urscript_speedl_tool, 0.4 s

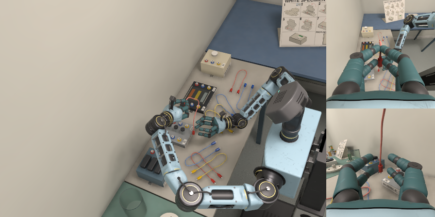R -12 1477 1057, -95 -19 -25, -27 6 96, 30, tips 19 -23 131, 19 23 131, -19 23 131, -19 -23 131. L -69 1205 990, 49 43 76, 84 -1 -54, 0, tips 18 5 131, 19 -8 133, -19 -13 131, -19 10 132. Base. Camera 1615, -10 77 63, 99 13 0

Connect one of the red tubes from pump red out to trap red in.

speedl(in_tool([-0.009, 0.003, 0.010, 0.15, 0.01, -0.05]), a=5) # right
rq_move(251) # right
set_thumb([0.000, 0.026, -0.008]) # right
set_index([0.000, -0.040, -0.014]) # right
set_middle([0.000, -0.039, -0.014]) # right
set_ring([0.000, 0.039, -0.014]) # right
speedl(in_tool([0.000, 0.000, 0.000, 0.00, 0.00, 0.00]), a=5) # left
rq_move(255) # left
set_thumb([0.000, 0.000, 0.000]) # left
set_index([0.000, 0.000, 0.000]) # left
set_middle([0.000, 0.000, 0.000]) # left
set_ring([0.000, 0.000, 0.000]) # left
set_base([0.000, 0.000, 0.000])
